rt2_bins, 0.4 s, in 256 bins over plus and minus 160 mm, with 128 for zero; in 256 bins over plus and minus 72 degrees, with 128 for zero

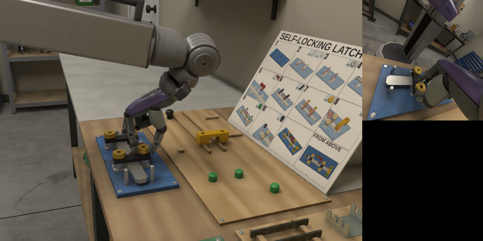R 378 548 49, 0 0 -100, -85 -53 0, 19, tips 14 29 122, 24 63 123, 6 63 123, -8 29 64, -17 31 56. Base. Camera 919 89 376, -64 68 -35, 72 69 3

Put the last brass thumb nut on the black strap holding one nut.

0 127 128 127 128 128 83 244 128 128 128 128 128 128 128 128 128 128 128 128 128 128 128 128 128 128
